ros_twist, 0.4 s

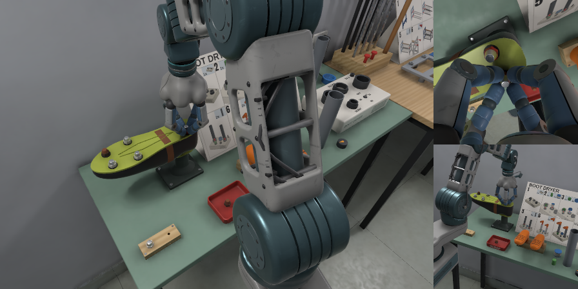R 605 -120 186, 0 0 -100, -95 -32 0, 12, tips 0 -16 156, 16 0 157, 0 15 156, -16 0 157. Base. Camera 123 151 677, 56 -43 -71, -59 -81 2

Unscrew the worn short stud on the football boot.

twist: {linear: {x: 0.005, y: 0.024, z: 0.067}, angular: {x: 0.00, y: 0.00, z: 0.03}}
gripper: {position: 0.021}
thumb: {thumb_x: 0.000, thumb_y: -0.007, thumb_z: 0.002}
index: {index_x: 0.006, index_y: 0.000, index_z: 0.001}
middle: {middle_x: 0.000, middle_y: 0.009, middle_z: 0.002}
ring: {ring_x: -0.006, ring_y: 0.000, ring_z: 0.003}
cmd_vel: {linear: {x: 0.000, y: 0.000}, angular: {z: 0.000}}
